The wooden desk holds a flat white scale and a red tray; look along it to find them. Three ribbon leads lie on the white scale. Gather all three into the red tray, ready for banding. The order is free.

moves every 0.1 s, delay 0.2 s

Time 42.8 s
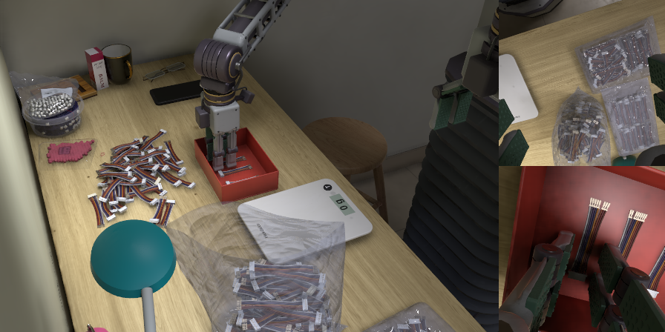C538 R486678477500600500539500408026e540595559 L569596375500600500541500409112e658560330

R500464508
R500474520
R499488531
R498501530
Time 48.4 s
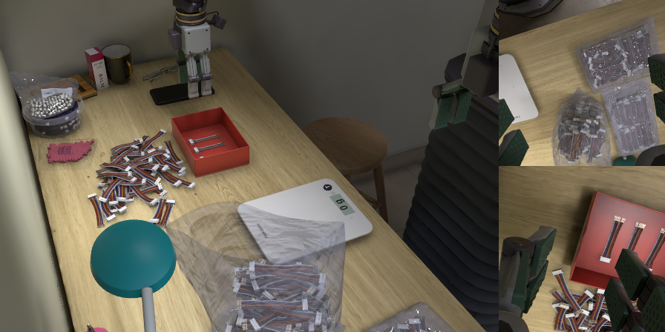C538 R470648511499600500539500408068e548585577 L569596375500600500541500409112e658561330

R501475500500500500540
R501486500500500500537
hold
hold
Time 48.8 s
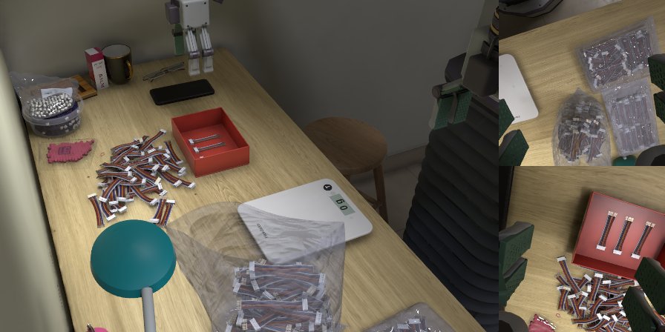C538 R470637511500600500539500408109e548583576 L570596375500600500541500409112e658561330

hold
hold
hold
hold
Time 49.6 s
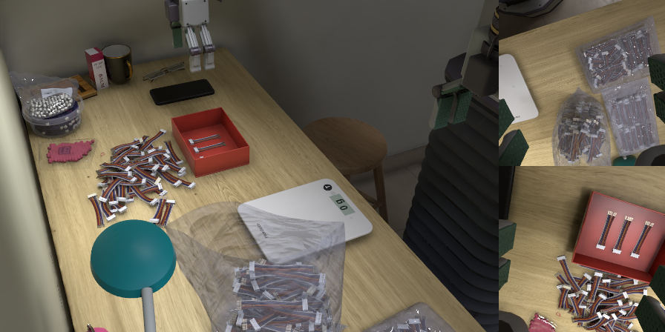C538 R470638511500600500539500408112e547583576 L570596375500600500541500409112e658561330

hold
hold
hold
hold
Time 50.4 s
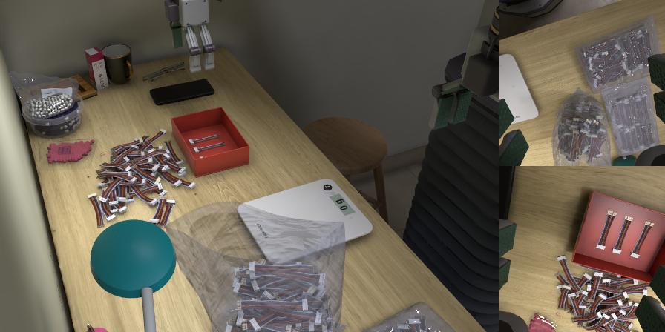C538 R470638511500600500539500408112e547583576 L570596375500600500541500409112e658561330

done
